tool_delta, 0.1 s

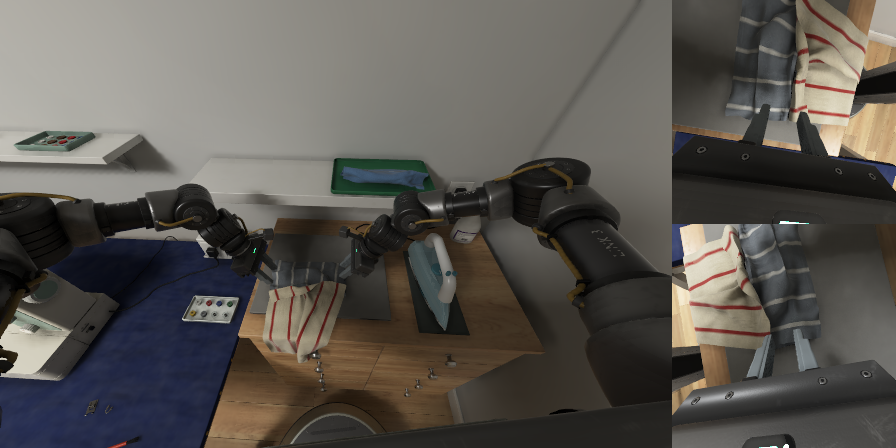R 25 589 389, -50 86 6, 6 -3 100, 28. L -196 578 367, 40 92 -3, -6 0 -100, 39. Base. Head -5 45. Camera 1526, 0 71 71, 100 0 0

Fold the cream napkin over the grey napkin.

R500500500 L503521510500498500494 B500500500
